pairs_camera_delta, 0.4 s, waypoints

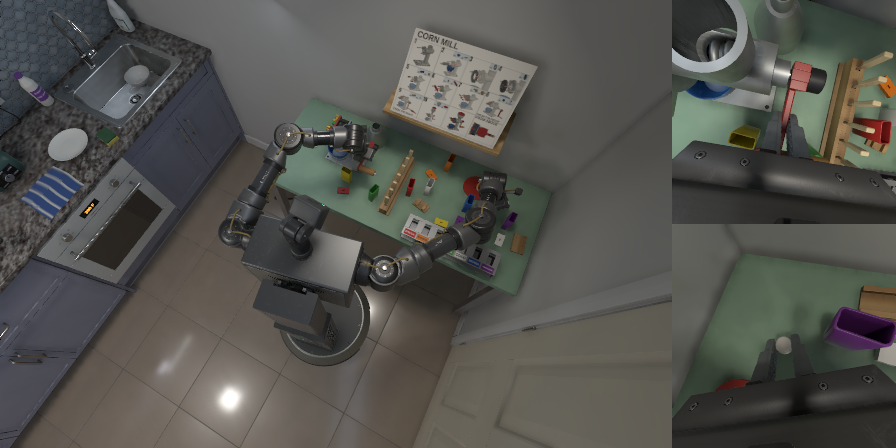R 758 -95 1547, 65 25 72, 3 94 -35, 20. L 128 -304 1550, 23 3 97, 88 42 -22, 9. Base. Camera 1489, -5 -38 -92

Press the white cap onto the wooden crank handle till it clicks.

R: position x=-137 y=-34 z=-57 rotation rx=+15.0 ry=-16.5 rz=+4.1 grip=-20 | L: position x=-1 y=-2 z=-6 rotation rx=-0.3 ry=-0.4 rz=+0.2 grip=-2 | base forward=+0 left=+0 turn_left=+0.0
